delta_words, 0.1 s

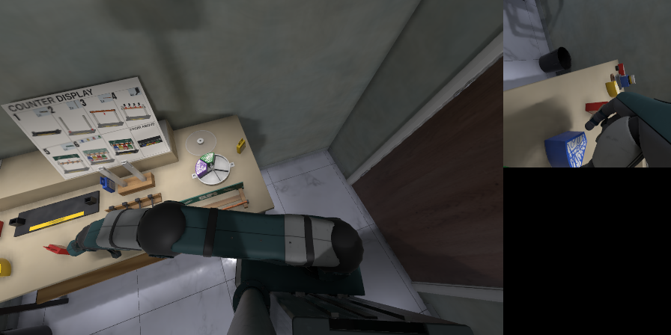R -585 760 105, -25 86 43, -86 0 -51, 42, tips 15 7 125, 15 86 126, 6 44 74. Base. Head 2 62. Camera 804, 0 88 47, 100 0 0

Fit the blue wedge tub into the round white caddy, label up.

R down 10 tipaway 0 close 1t500500500i500499500m500500499
